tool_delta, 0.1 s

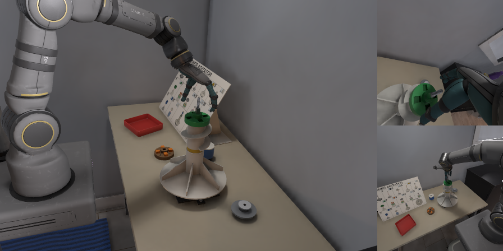R 46 350 807, 0 100 0, 88 0 -48, 81, tips 12 -10 103, 18 89 104, 3 89 105. Base. Camera 657, 2 47 88, 100 -5 0

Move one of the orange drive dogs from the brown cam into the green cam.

R499499481500500500500t500500500i500500500m500500500 B500500500
